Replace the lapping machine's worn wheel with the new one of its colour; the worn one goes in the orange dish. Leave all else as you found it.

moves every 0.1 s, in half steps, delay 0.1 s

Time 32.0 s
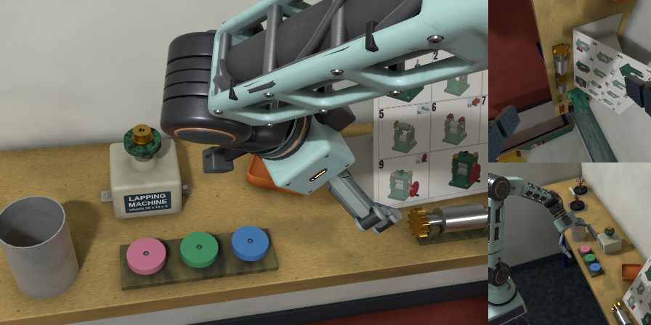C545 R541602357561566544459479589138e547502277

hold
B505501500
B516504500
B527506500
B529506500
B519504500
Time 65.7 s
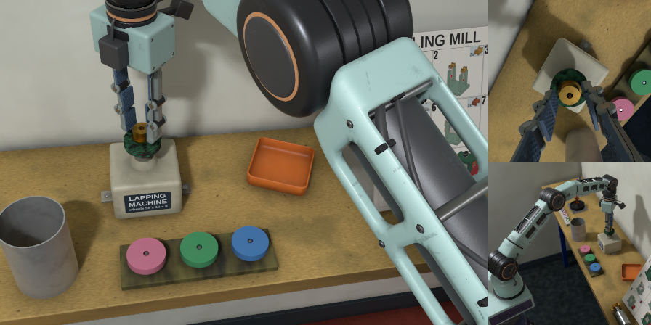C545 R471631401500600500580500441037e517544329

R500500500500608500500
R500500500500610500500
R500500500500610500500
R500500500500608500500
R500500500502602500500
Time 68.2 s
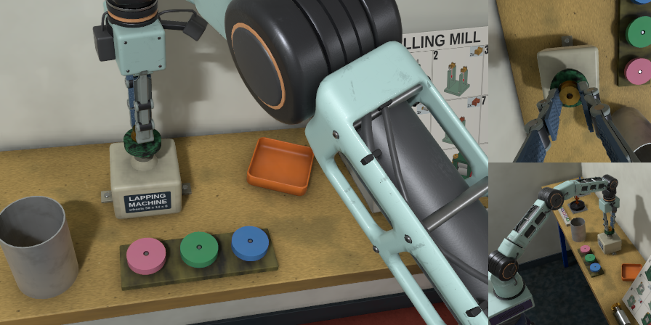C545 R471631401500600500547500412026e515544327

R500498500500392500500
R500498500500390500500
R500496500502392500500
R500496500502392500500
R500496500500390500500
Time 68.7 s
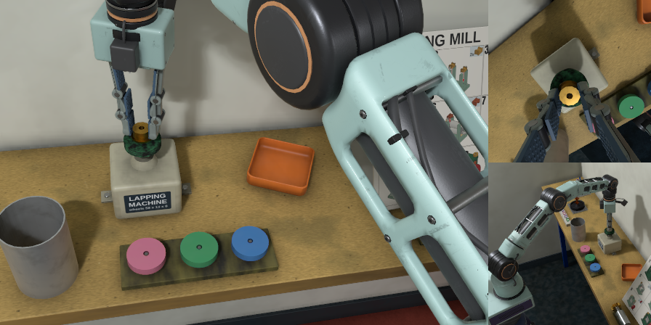C545 R471631401500600500600500495026e519544330

R500494500500390500500
R500494500500390500500
R500492500500390500500
R500492500500390500500
R500490500500390500500
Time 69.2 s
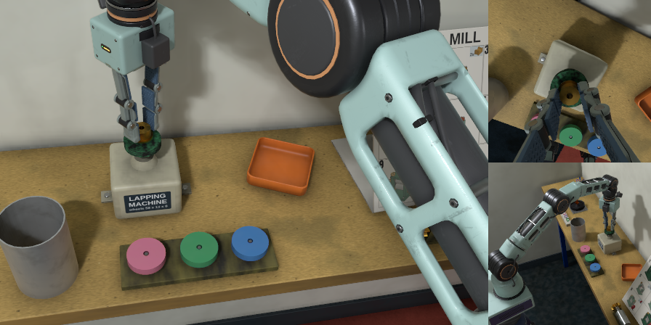C545 R471630401500600499545500589026e524544333

R500490500502392500500
R502496498500392500500
R500500498500398500500
R500500500500428500500
R500498500500462500500
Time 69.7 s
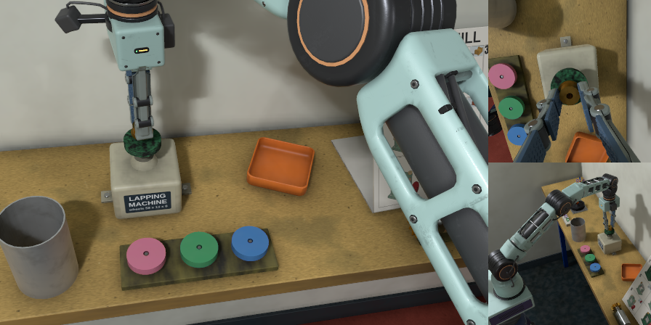C545 R471629402500600500460500592026e527544335

R500500500500484500500
hold
R500498500
R500498500
R500496498
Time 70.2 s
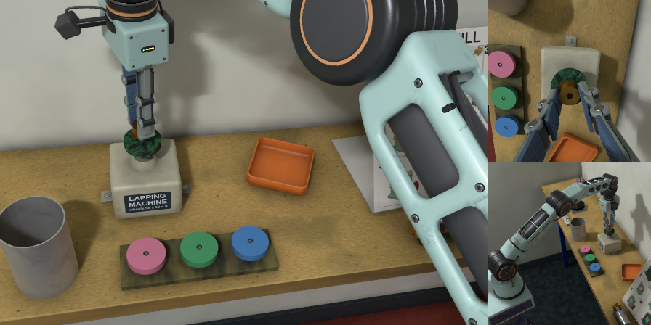C545 R471629402500600500450500586026e527544335

R500482498
R506466500500502500500
R536470494500512500500
R568484490500524500500
R584508486498530500500
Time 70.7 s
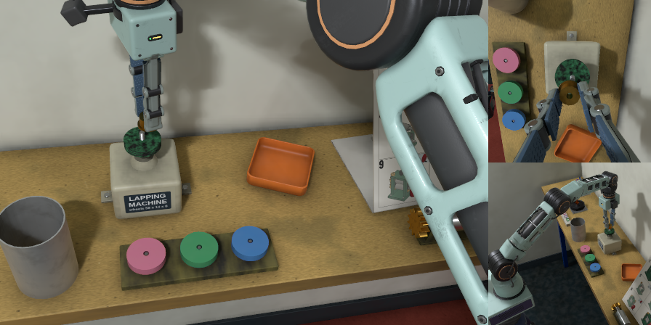C545 R476623401500600501455500590026e530540334

R586534486498532500500
R574560488500532500500
R560574490500532498500
R544586492498532498500
R530592496498532500500
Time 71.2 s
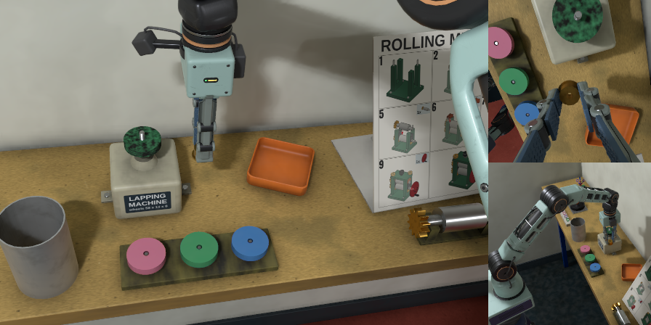C545 R496637397500600500484500599026e541529331

R518588498500530500500
R512578498502526500500
R504566498502522500500
R504552500500516500500
R502536500500510500500
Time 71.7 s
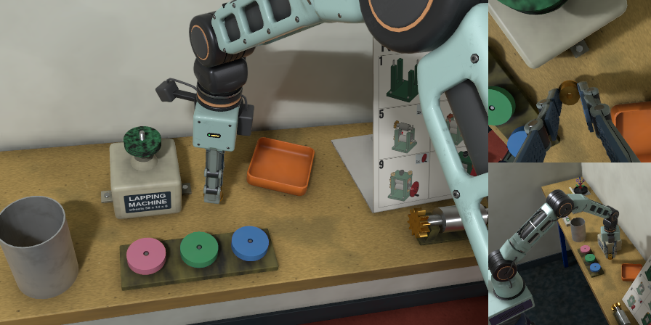C545 R500659396500600500510500600026e538537336

R500520500500504500517
R498508498
hold
hold
hold
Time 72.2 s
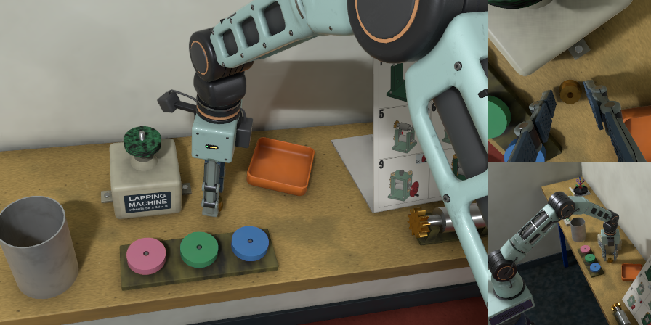C545 R500663396500600500513500599044e537540337

hold
R500484500
R500468500502502500500
R500456500508510506500
R498452500512520510530
R496446502514526514500
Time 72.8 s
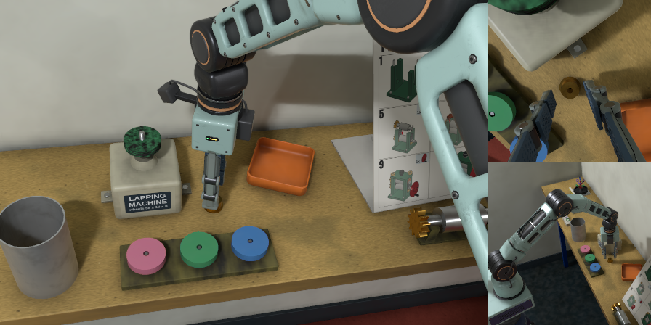C545 R499658396498600503516498599044e538535335

R492444502516528516500
R488442502516530516500
R482442502516530518500
R478446502514528520500
R474450502514528520500
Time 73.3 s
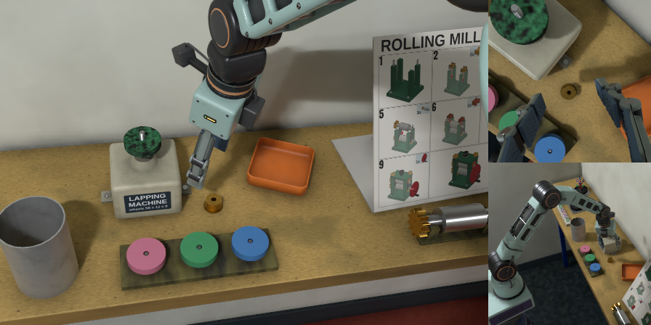C545 R497642397486597520543488590074e542521323

R466452504512528522500
R458458502512526522500
R454466504512526522500
R448474502510524524500
R448484502510524524500
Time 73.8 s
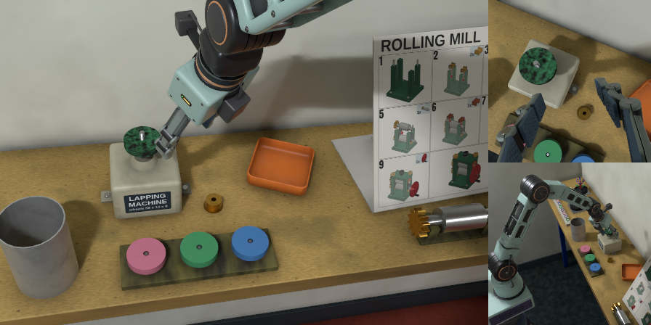C545 R485629398473588538569490572074e540513312

R452494502510522522500
R458500502508516520500
R468504502504512516500
R480506502502508510500
R490506500502504506500
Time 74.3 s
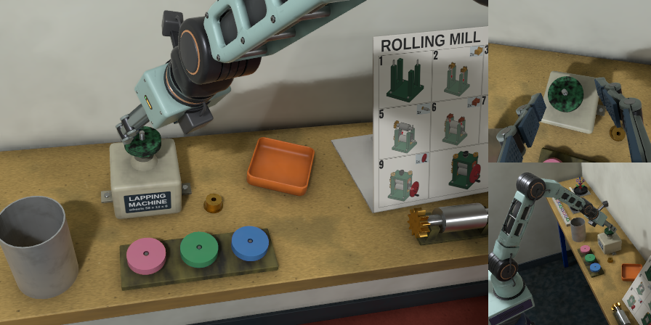C545 R474628398465580549581499559074e535514310

R496504500
R500502500
hold
hold
R496508504
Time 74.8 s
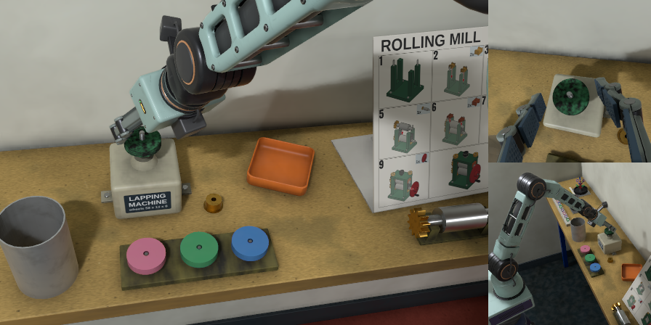C545 R473629398464579550582500558074e535514311

R490516506
R490524508
R492528506
R496522504
R498514500
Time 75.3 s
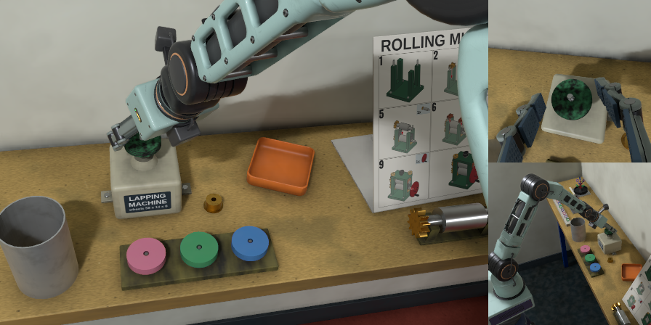C545 R471635400464579550582500558074e532518314

R500506500
hold
hold
R500500500500502500472
hold
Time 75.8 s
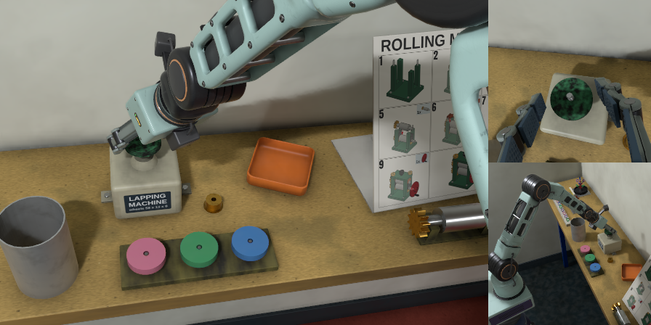C545 R471636400464579550582500558073e532518315

hold
hold
hold
hold
hold
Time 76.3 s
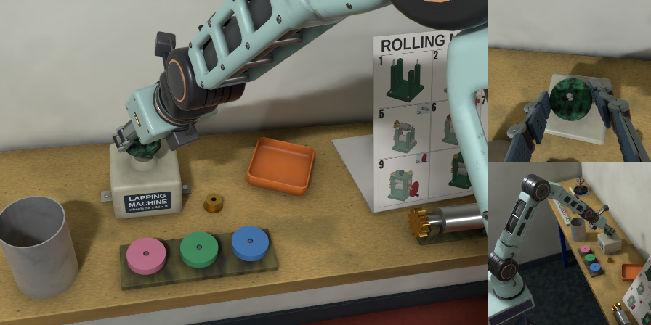C545 R471636400465579550582500557056e531518314

hold
R500486500
R500470500
R500456498
R504454500
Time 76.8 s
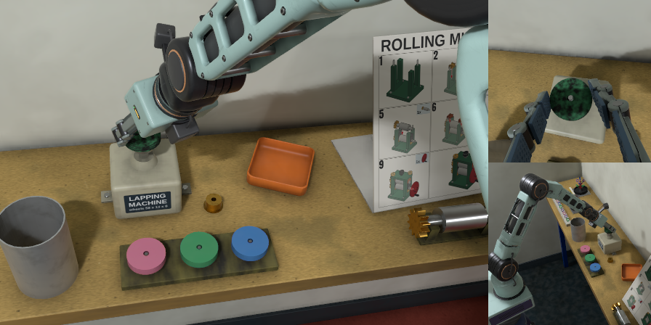C545 R471632400465579550582500557056e532517313

R530464508
R560480520502502500500
R580506526500504500500
R590528527
R592542527500504500500
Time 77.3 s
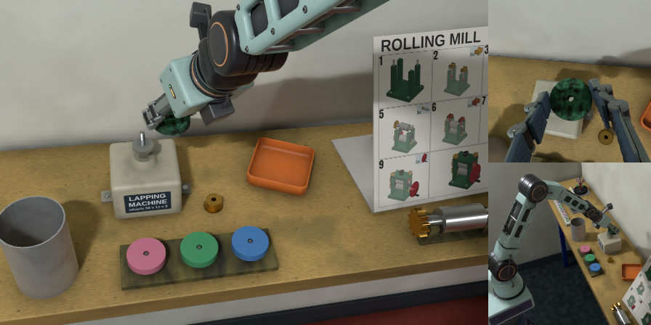C545 R487629405466579551583500555056e545513314

R590544527
R588548525500504500500
R586548526
R586550526500504500500
R584550526
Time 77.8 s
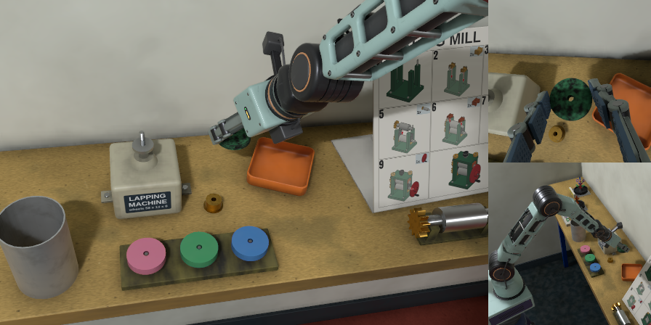C545 R509640411467579552585500553056e560518324

R578548522500504500500
R570544520
R554536516500502500500
R544530512
R528520506500502500500
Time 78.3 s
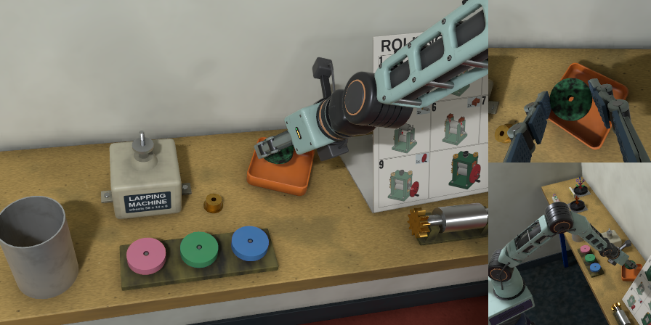C545 R528652417468579553586500551056e576527333

R516512504
R506506502
hold
hold
hold
R500512500
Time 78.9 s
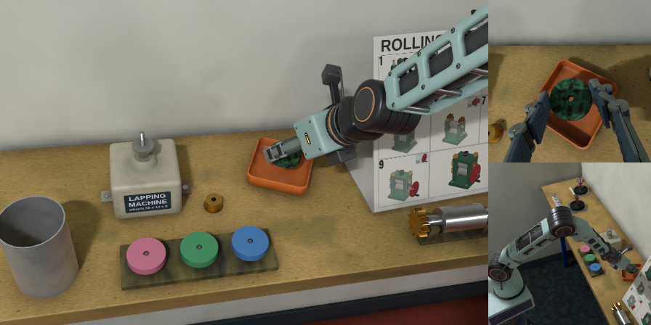C545 R531655418469579553586500550056e579529334

R498524502
R498530502
R498532500
R500526500
R500518500500500500510
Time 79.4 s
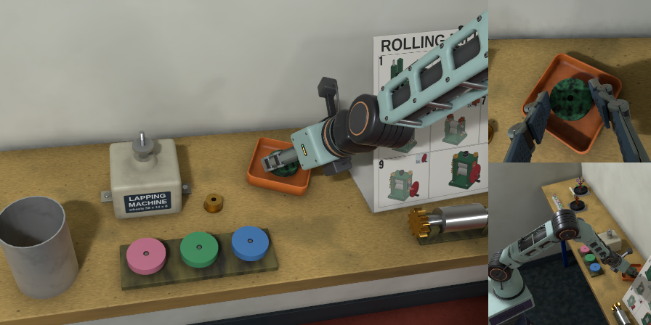C545 R531662418469579553586500550056e579535339

R500508500500500500508
hold
hold
hold
hold
R500472500
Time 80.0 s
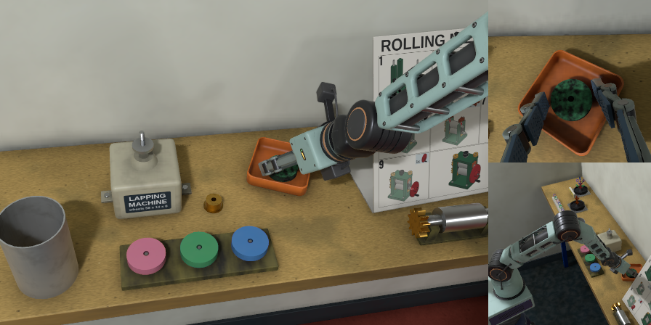C545 R531663418469579553586500550064e579535339

R498448494
R480452466500494498500
R458474436498490498503
R446486420498488500500
R444490414500486500500
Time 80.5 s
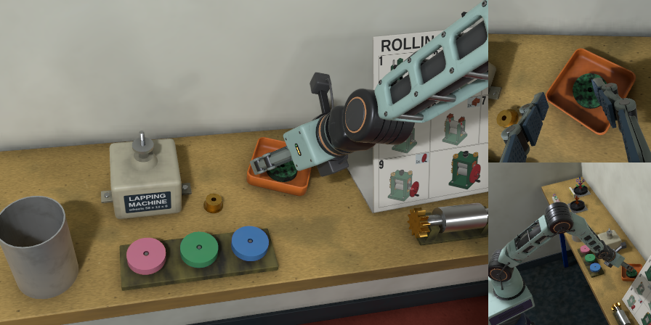C545 R525654409467579551584500554067e577527333

R445492412500486500500
R443492412498486500500
R443492412498486500500
R443494412500486500500
R446496418500486502500
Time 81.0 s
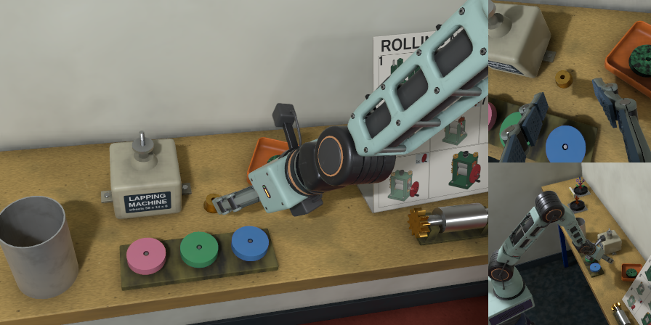C545 R509652385461579547576500565067e568519326

R452498428500486502500
R462500440500490500500
R470500452500492500500
R480502468
R490504482498496500500
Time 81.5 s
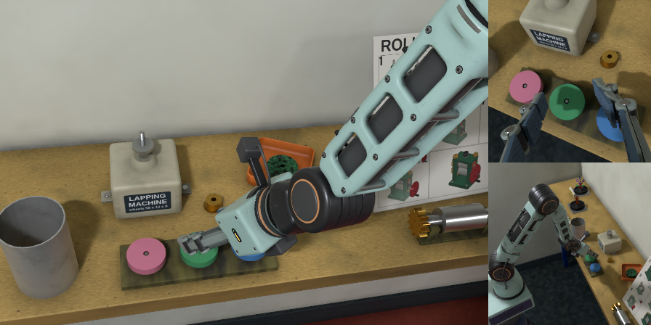C545 R498651367456579543569500572067e560515321

hold
R498500498
hold
hold
R496512504
R494524506
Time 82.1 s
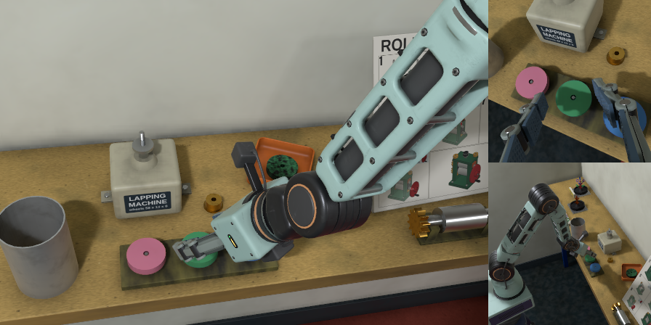C545 R497653366455579542568500573067e559516322

R494532506
R496534504
R498528502
R500520500
R500510500
